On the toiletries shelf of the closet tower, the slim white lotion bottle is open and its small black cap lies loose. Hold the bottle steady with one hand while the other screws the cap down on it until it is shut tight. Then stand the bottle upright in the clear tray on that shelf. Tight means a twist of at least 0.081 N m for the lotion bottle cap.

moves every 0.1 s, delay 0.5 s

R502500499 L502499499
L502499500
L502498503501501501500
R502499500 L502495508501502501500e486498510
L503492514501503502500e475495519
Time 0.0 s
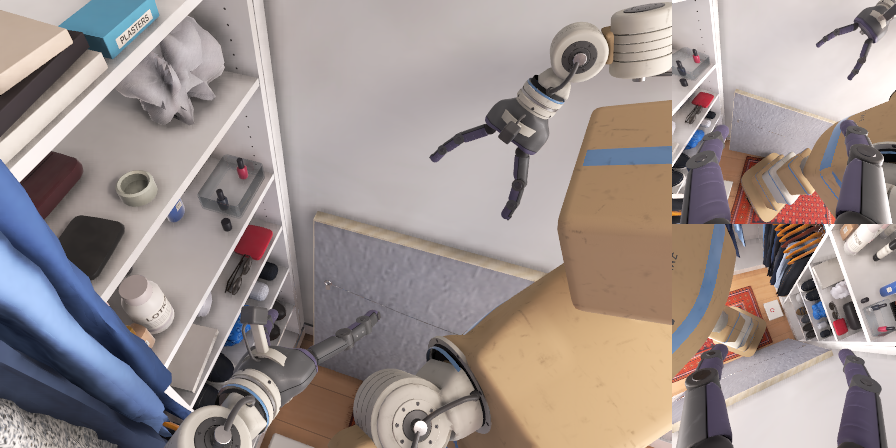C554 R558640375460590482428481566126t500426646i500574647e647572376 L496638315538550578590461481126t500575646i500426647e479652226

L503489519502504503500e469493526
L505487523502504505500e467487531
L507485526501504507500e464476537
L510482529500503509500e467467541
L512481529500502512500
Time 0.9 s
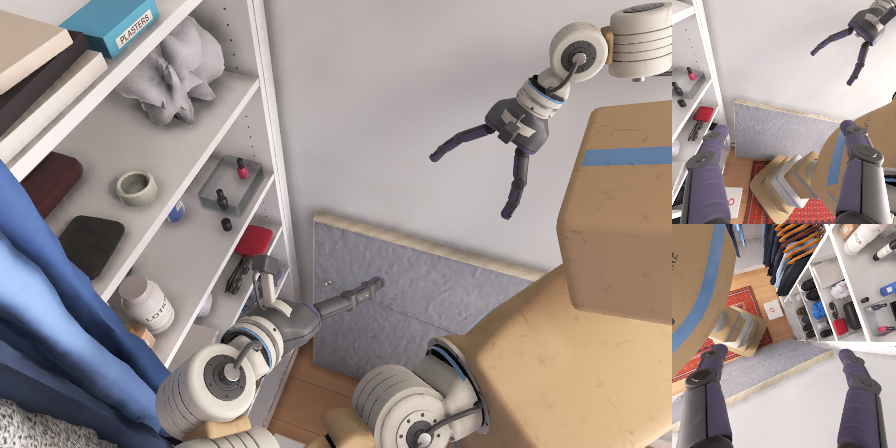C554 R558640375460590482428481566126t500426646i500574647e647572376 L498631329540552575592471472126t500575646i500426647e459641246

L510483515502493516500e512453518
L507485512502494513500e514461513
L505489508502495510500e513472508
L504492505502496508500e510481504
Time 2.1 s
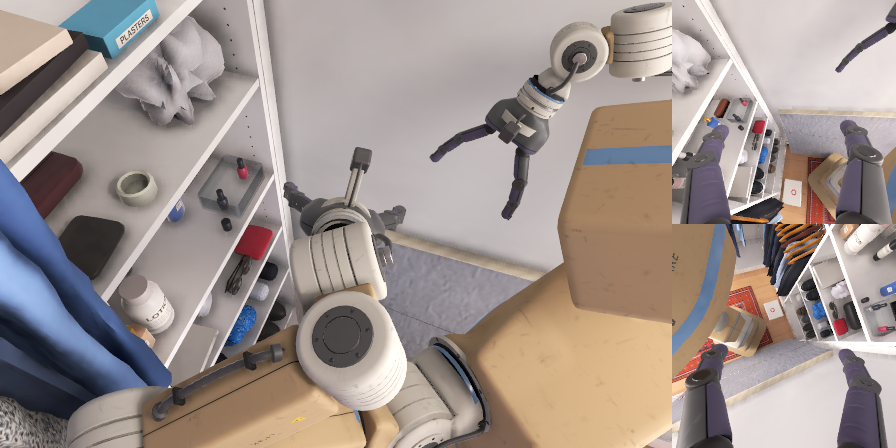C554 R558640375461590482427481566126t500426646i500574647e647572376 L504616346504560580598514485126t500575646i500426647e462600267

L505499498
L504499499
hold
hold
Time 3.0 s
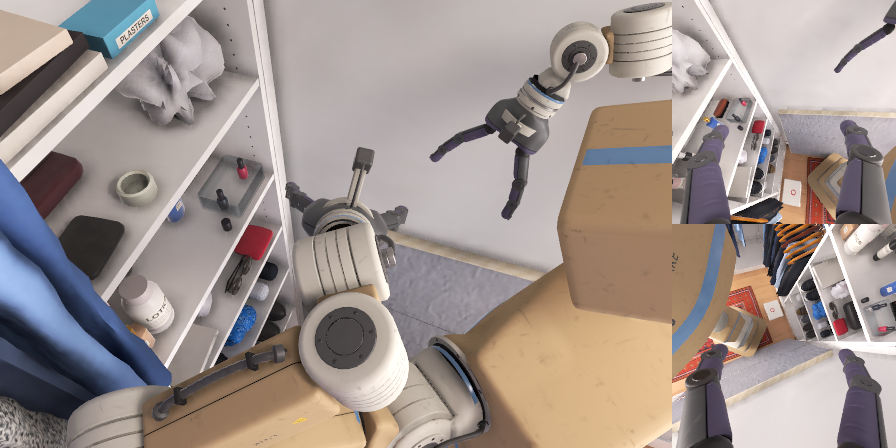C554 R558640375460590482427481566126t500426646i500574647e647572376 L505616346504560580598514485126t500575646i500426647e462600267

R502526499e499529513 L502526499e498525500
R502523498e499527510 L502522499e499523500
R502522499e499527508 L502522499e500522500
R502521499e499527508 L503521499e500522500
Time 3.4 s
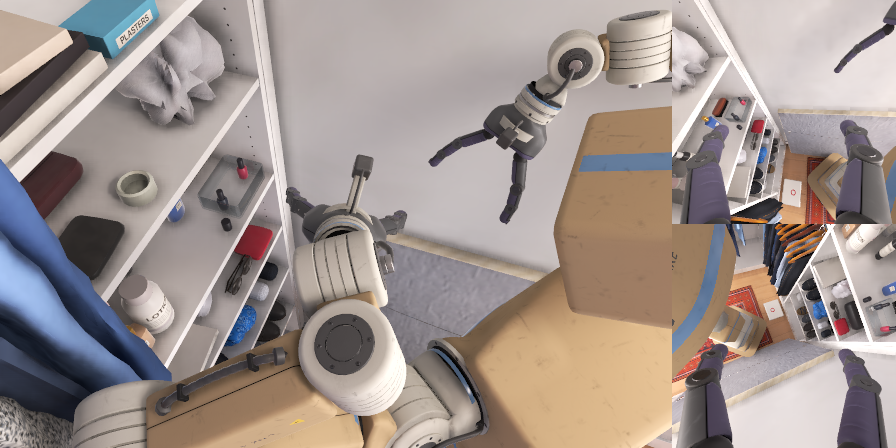C554 R558645375461590482428481566126t500426646i500574647e647578379 L505621346504560580598514485126t500575646i500426647e461605269

R502519500e498527508 L503519499e501521501
R502512500e499523506 L502512499e502516502
R502505499e499513503
hold
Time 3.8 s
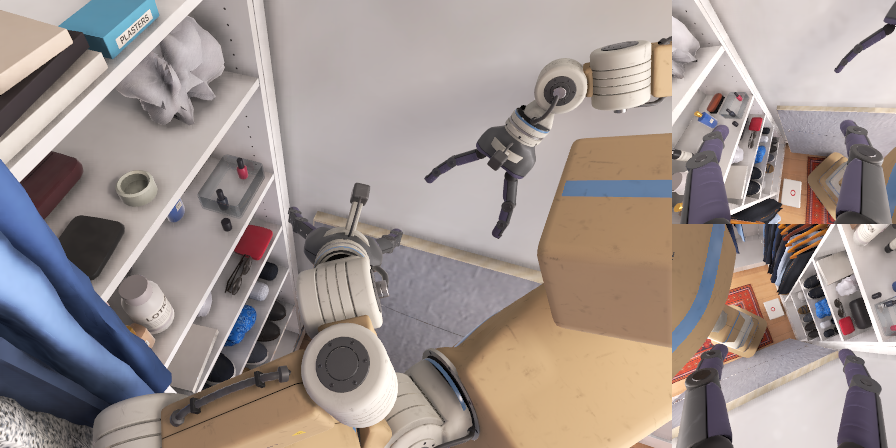C554 R558655375460590482427481566126t500426646i500574647e647590384 L505632346504560580598514485126t500575646i500426647e461615269

hold
hold
hold
L499503507500496498500t500492500i500508500
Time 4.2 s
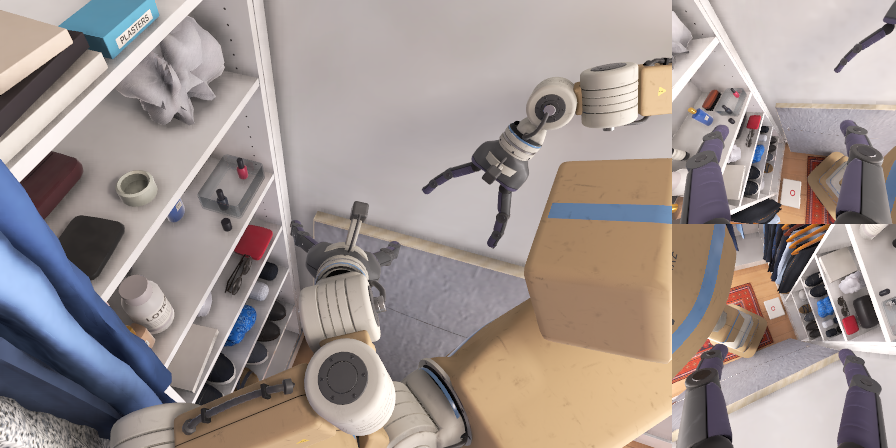C554 R558661375460590482428481566126t500426646i500574647e647599386 L505637346504560580598514485126t500575646i500426647e462622269

L496506514499491496500t500488500i500512500
L493509521498487493500t500489500i500511500e505489513
L492510525498484492500t500492500i500511500e506487515
L491511526498483491500t500494500i500511500e507486516
L489512526498483491500t500495500i500511500e509486515
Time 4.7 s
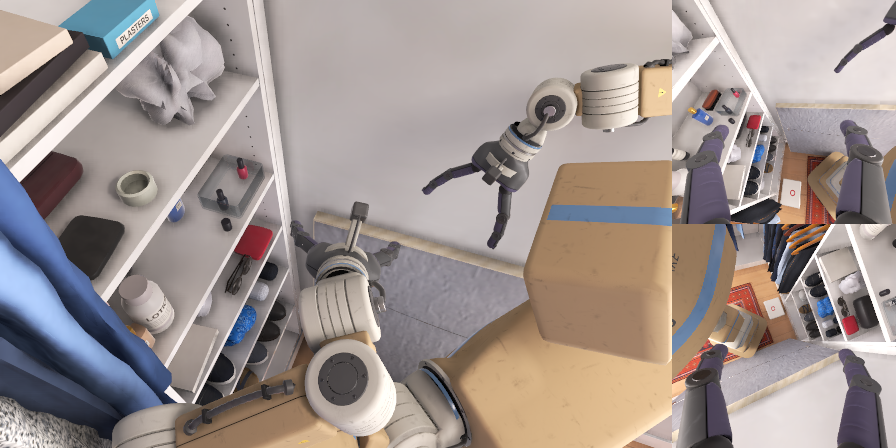C554 R558661375460590482427481566126t500426646i500574647e646599386 L505637346504560580598514485126t500574646i500426647e462621270

L486513524499482493500t500494500i500511500e509486511
L483514522501482494500t500493500i500511500e509488512
L481514520502481495500t500492500i500511500e509489513
L479515520502481495500t500492500i500511500e509489516
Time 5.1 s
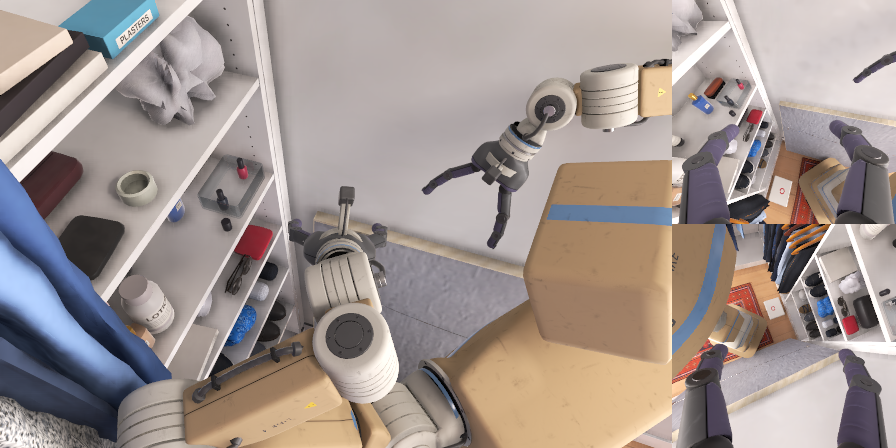C554 R558661375461590482427481566126t500426646i500574647e646599386 L501642355494563578600504504101t500560646i500442647e464616276

L478515519503481496500t500492500i500512500e510489516
L477515518504481496500t500492500i500511500e510490517
L475514515505481498500t500493500i500505500e511490515
L472513511506481499500t500489500i500504500e511492515
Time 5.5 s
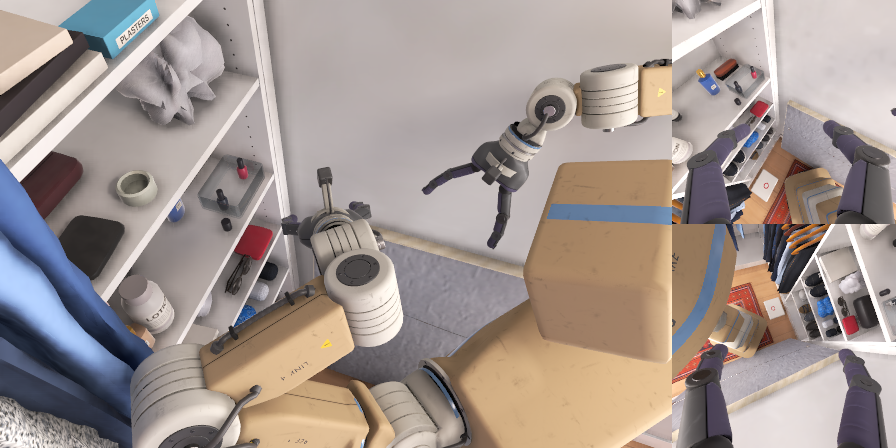C554 R558661375461590482427481566126t500426646i500574647e646599386 L494647366482565574595493529080t500552646i500455647e468611281

L472511509506482500500t500489500e510493515
L475510508505484500500t500493499i500514497e510493516
L480508507505487500500t500496500i500501500e508495516
L485507505504490501500t500498500i500498500
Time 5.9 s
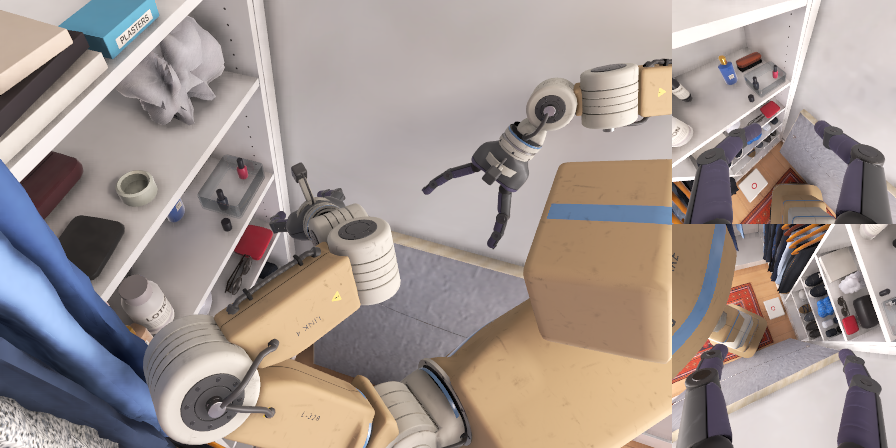C554 R558661375461590482427481566126t500426646i500574647e646599386 L484654374467564569584486553056t500542646i500468647e472606288

L492503502502494501500
L498500500
hold
hold
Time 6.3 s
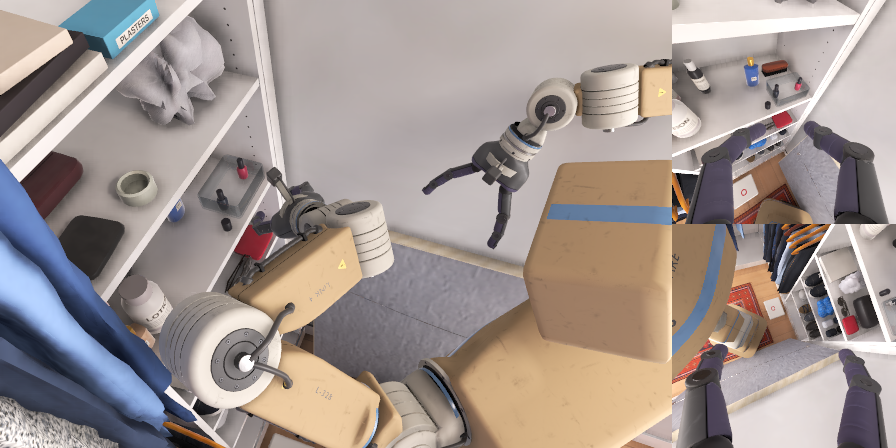C554 R558661375460590482428481566126t500426646i500574647e646599386 L472659378451560564569481570038t500530646i500476646e476604294

hold
hold
L501500499
L500500499
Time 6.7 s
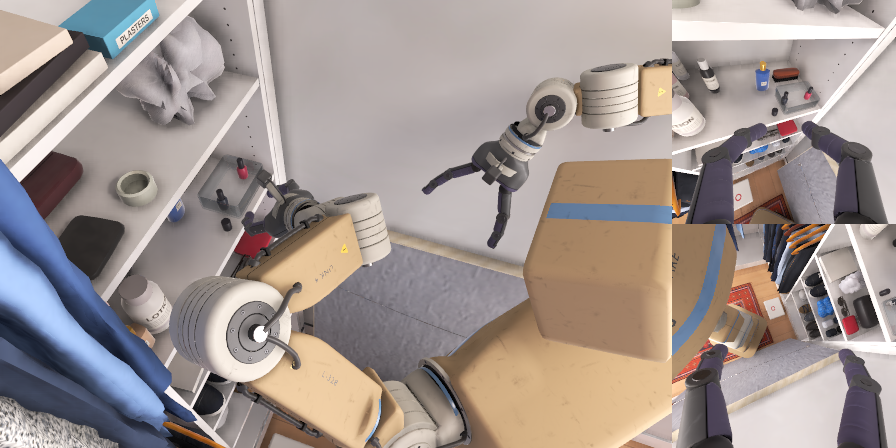C554 R558661375460590482427481566126t500426646i500574647e646599386 L468660379446558562563479575041t500529646i500472646e477604296

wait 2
L502499499
hold
L503499501501500499500
L504501506504500497500
L506504513507499495500
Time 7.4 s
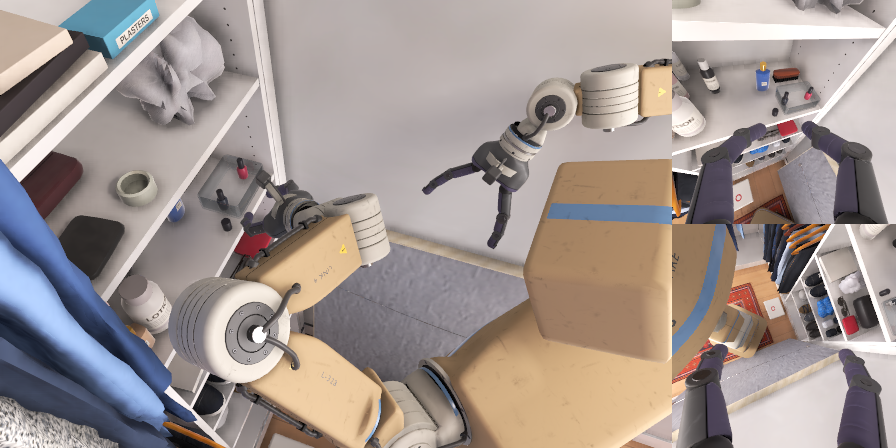C554 R558661375460590482427481566126t500426646i500574647e646599386 L468660379447558562563479574041t500529646i500472646e477604296

L509507520510499493500e491512517
L511508525514498490500e486518521
L513511529518497485500e484523523
L515512533522496481500e483527525
L517514534524495478500e482533528
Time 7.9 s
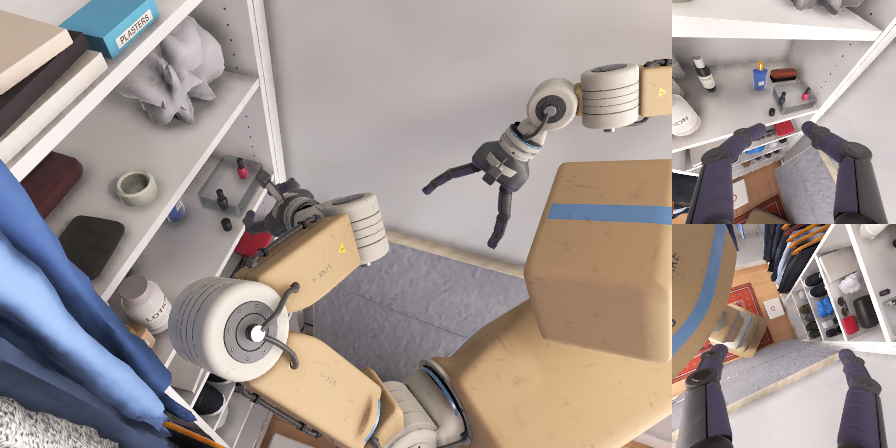C554 R558661375460590482427481566126t500426646i500574647e646599386 L469661382449557564562473574041t500529646i500472646e476605298

L516514532526494474500e481539526
L513515530528492470500e481545524
L508516526529489467500e482551522
L502516520530486466500e484554519
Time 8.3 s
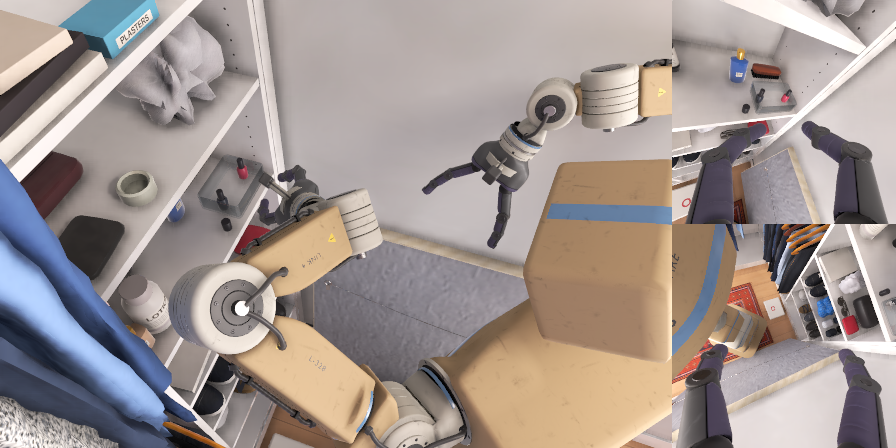C554 R558661375460590482428481566126t500426646i500574647e646599386 L474666395456550575550445566041t500529646i500472646e470613307

L496517514530484465500e486557514
L490518507529483466500e489557509
L484520499529481466500e492558505
L479522491529480469500e494556499
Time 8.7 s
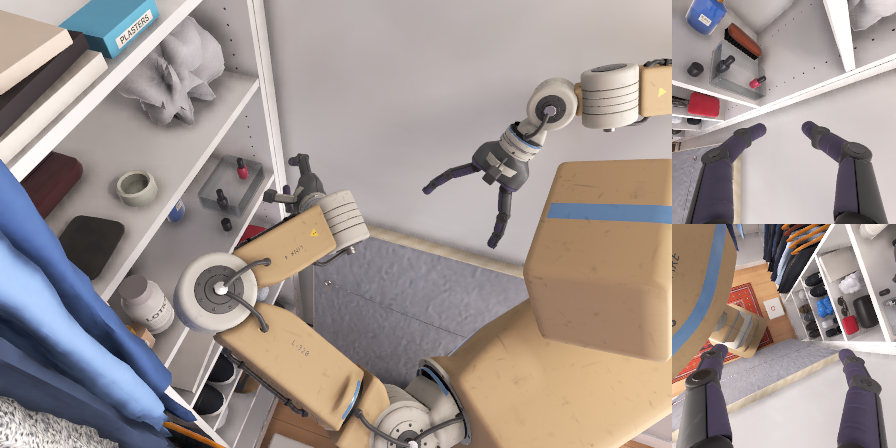C554 R558661375460590482428481566126t500426646i500574647e647599386 L479672408464536586512410542041t500529646i500472646e464630318

L476522485527480473500e496550496
L475523480525480476500e499546493
L477521477522481480500e501539492
L480520476519483485500e503533493
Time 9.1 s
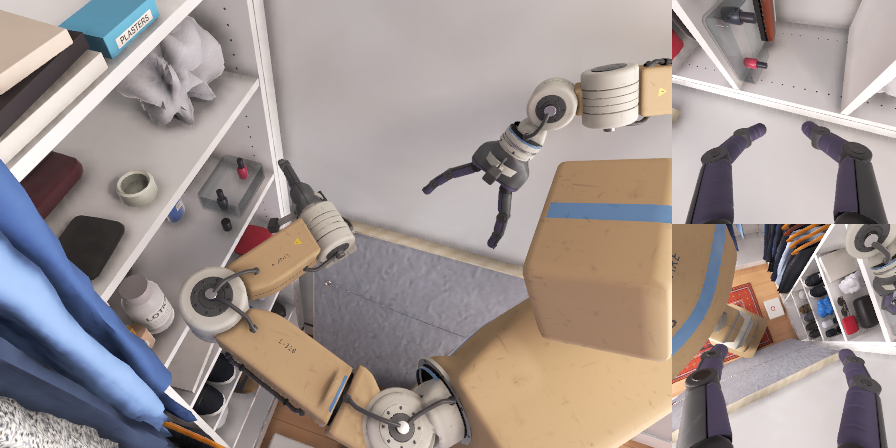C554 R558661375460590482427481566126t500426646i500574647e647599386 L474679413456519588459409500041t500529646i500472646e459653323

L482518477516485488500e503527493
L486514480513487491500e503521494
L490510484509490494500e502515495
L495505489506494497500e502508498
